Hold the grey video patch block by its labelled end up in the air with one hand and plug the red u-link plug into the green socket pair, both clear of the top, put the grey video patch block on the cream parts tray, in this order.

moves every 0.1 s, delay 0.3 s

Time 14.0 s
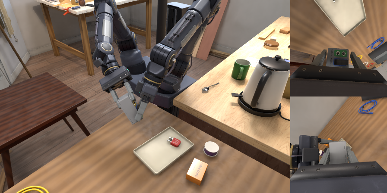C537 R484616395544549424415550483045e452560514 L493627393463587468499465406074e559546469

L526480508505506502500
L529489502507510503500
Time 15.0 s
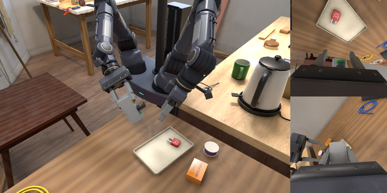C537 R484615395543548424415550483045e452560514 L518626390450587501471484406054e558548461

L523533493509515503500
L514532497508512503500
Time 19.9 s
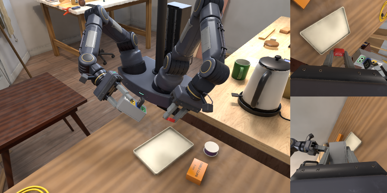C537 R484617395571536439443580481045e441572506 L520626391445584497416445496031e560547466

R500499502502498493500 L493485505484511503500
R500498502502498494500 L493485505484512503500
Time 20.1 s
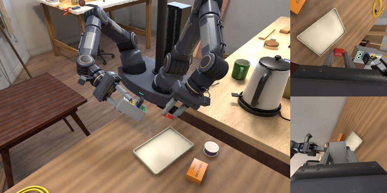C537 R484617395573534440446582481045e440574505 L519624391444582494417444506031e560546469

R500498502502498494500 L493486505485512503500
R499499501502498494500 L493485505485512503500
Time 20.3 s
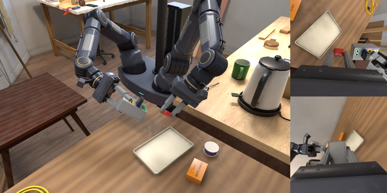C537 R483617395575532442450585482045e439576504 L518621392441580490420443519031e560545472

R499499501502498494500 L492486505485512503500
R499498502502498494500 L492486505485512503500
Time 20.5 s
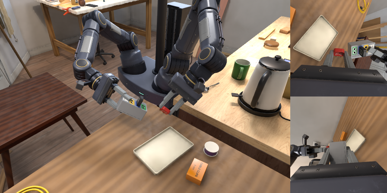C537 R483617395577530444454587482045e438577504 L516618393438578486423445532031e559544475

R500498502502498494500 L492487505484512503500
R500499502501498494500 L493487506484511503500
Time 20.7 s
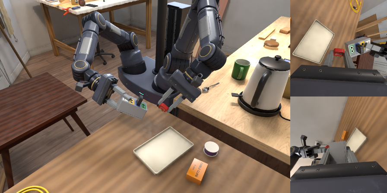C537 R483617395579528446457589483045e438579503 L515615393435575483427447544031e559544477

R500499501501498494500 L492487506485512503500
R499499502502498494500 L492488506485512503500
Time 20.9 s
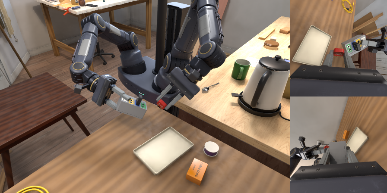C537 R483617395581525447461591484045e437581502 L513613394432571481433451555031e559544479

R499499501502498494500 L492488505485512503500
R499498502502498494500 L492489505485511503500
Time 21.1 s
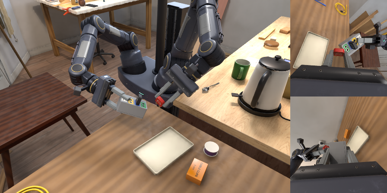C537 R483617395583522449465592484045e436582501 L512610395429567479439456566031e559543481

R499499501501498495500 L491489506485512503500
R499499502501498495500 L492490506484512503500
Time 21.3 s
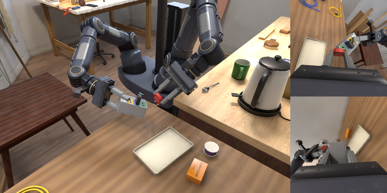C537 R483617395585519451470594485045e436584500 L510608396425563478448464577031e560543482

R499499501501498495500 L492490505484512503500
R500499502502498495500 L492491505484512503500
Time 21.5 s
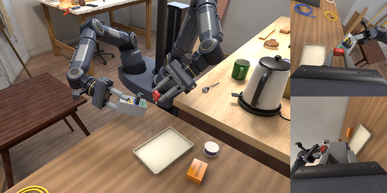C537 R483617395586517452473595486045e435586499 L508606397423560478453470583031e560543483

R500499501 L492493505485512503500
L491495506485512503500
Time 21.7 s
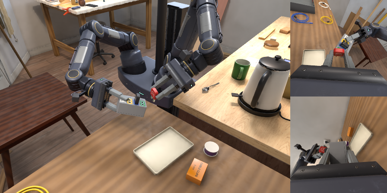C537 R483618395587514453477596487045e435588498 L506604398419554478463481591031e560543483

R499498502500500499500 L491496505485512503500
L491498504485511503500
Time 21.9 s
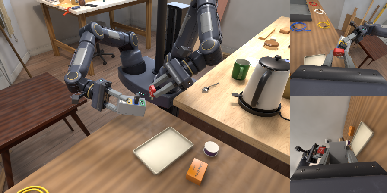C537 R483618395588513454479597488045e435589498 L504602398416550480471490595031e560543483

L491504503490508502500
L491510502494505501500
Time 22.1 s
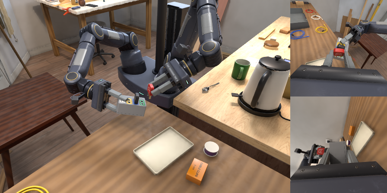C537 R482618395588513454479597488045e435589498 L503602399414547481478498597031e561543482

L494511501
L497509501
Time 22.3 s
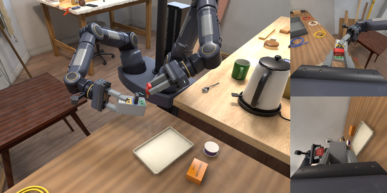C537 R482618395588513454480597488045e435589498 L501602399411543484486508599031e561544480

L499505501
hold
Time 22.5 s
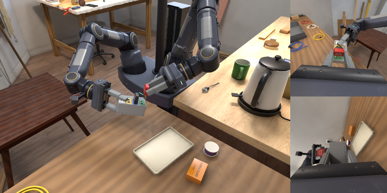C537 R482618395588513454480597488045e435589498 L499605399411543485488510599031e560544478

hold
hold
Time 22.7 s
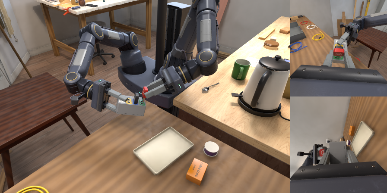C537 R482618395588513454480597488045e435589498 L499606399411543485488510599031e560544477

L499500502
L498501502
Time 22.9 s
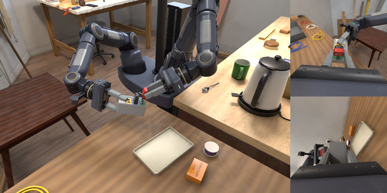C537 R482618395588513454480597488045e435589498 L499607399411543485488510599031e560544477

L498502502500501501500
L499502501
L500502501
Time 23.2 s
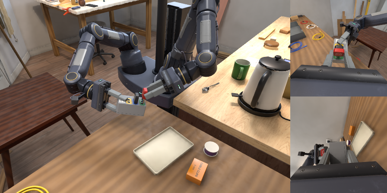C537 R482618395588513454480597488045e435589498 L498607399411543485488510599031e560544477

L499502501
R500498502500500499500 L499503501
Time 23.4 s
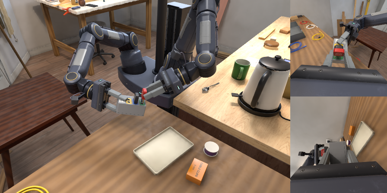C537 R482618395588513454480597488045e435589498 L498608399410542485489510599031e560544476

R500497502500500498500 L499503501500500499500
hold
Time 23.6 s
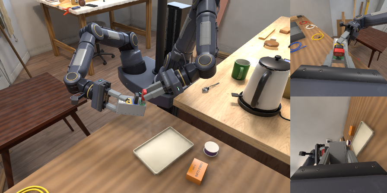C537 R482618395588513454480597488045e435589498 L498608399410542485489510599031e560544475

R500497502 L500500502
hold
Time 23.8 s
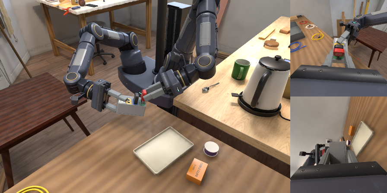C537 R482618395588512454480597488045e435589498 L498609399411542486489510599031e560545475

hold
hold
hold
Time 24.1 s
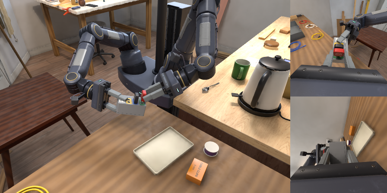C537 R482618395588512454480597488045e435589498 L498609399411543485489510599031e560545475

R499496501
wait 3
L500502502
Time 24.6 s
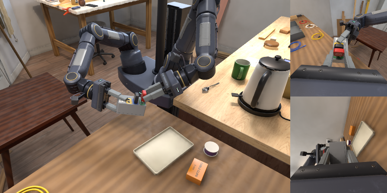C537 R482617395588513455480597488045e435589498 L498609399411542485489510599031e560545475

R500496502499500498500 L500504501
L499506501
R500495502500500497500 L499507501
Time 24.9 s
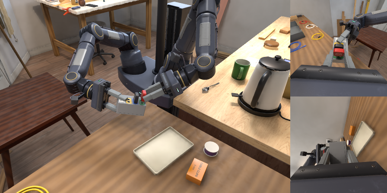C537 R482617395588513455480597488045e435589498 L498609399411542485488510599031e560545475

R500494502500499496500 L499507501
R501492503500499495500 L499508501500499498500
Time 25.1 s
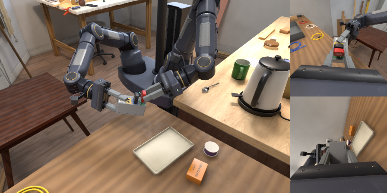C537 R482617395588513454480597487045e435589498 L498610399411542485489510599031e560545474

R502489503499499493500 L499509501
R502487503499499492500 L499509501
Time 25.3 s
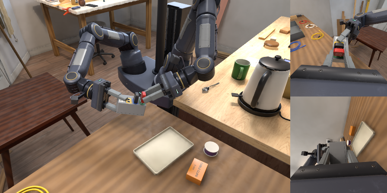C537 R482617395588513455480597488045e435589498 L497611399410542485489510599031e560545473

hold
L500508500501500497500
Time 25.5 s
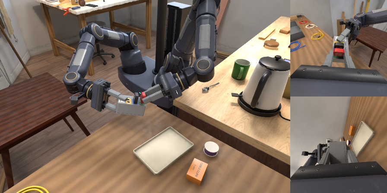C537 R482617395588513455480597488045e435589498 L497612399411542485488510599031e560545473

R503488503
hold
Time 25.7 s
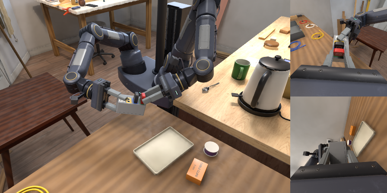C537 R482617395588512455481597488045e434589498 L497612399410542485488510599031e560545473

R503488503
hold
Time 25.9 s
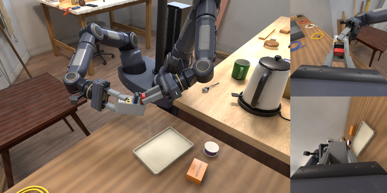C537 R482617395588512455481597488045e434589498 L497612399410542485489510599031e560545472

R503489503
R502492502499499495500 L500506501500499497500
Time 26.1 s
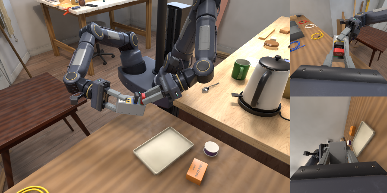C537 R482617395588512454481597488045e434589498 L497612399410542486489510599031e560545472

R501495502499499498500 L500503501500499498500
R500499502499500500500 L501500502500499499500
R499503501500500502500 L501497502500500499500
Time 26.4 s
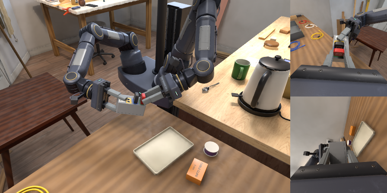C537 R482617395588512454481597488045e435589498 L497612399410542485489510599031e560545472

R499504501
hold
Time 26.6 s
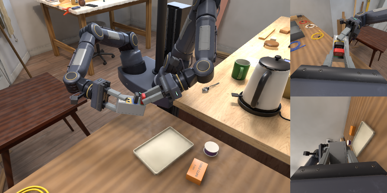C537 R482617395588513455480597488045e435589498 L497612399410541485488510599031e560545473

hold
hold
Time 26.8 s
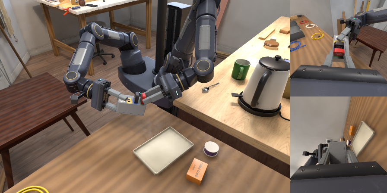C537 R482617395588513455479597488045e435589498 L497612399411542485488510599031e560545473

R499500502500500501500 L501498502500500501519
R500499502500500500500 L500499502500500500540
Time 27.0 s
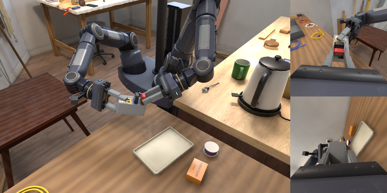C537 R482617395588513455480597488045e435589498 L497612399411543485488510599031e560545473

L500499502500500500540
L500499501500501500540
L501499501500501500540
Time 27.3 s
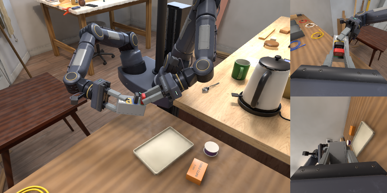C537 R482617395588513455480597488045e435590498 L497612399411542485488510599031e560545473

L501500501500500500538
L500499502
